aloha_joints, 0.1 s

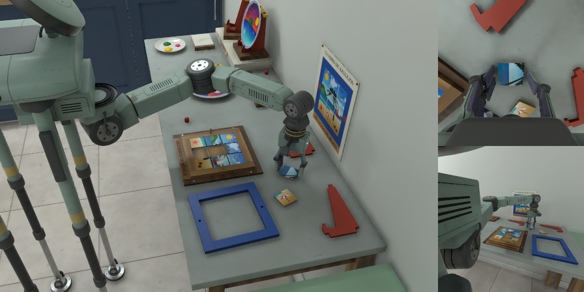R joints -21 101 88 76 80 95 75, 798 -185 27, 0 0 -100, 75 -66 0, 63. Torso joints 590. Base. Camera 360 -1109 959, 16 75 -64, 98 -22 0
[-0.362, 1.757, 1.530, 1.331, 1.402, 1.654, 1.315, 0.53, 0.590, 0.000, 0.000, 0.000]

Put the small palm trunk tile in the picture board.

[-0.364, 1.753, 1.533, 1.338, 1.405, 1.648, 1.310, 0.35, 0.590, 0.000, 0.000, 0.000]
